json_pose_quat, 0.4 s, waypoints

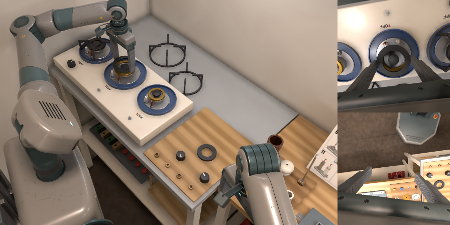R 432 -261 274, 0 0 -100, 0 100 0, 128. L 438 567 124, 0 0 -100, -28 96 0, 96. Base. Camera 108 -522 1135, 28 58 -77, 90 -44 0
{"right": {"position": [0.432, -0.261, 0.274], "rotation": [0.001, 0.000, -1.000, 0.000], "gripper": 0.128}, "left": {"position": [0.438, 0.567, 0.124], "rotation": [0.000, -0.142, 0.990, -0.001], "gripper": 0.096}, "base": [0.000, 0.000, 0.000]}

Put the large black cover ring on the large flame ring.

{"right": {"position": [0.431, -0.261, 0.274]}, "left": {"position": [0.438, 0.567, 0.108], "gripper": 0.086}}
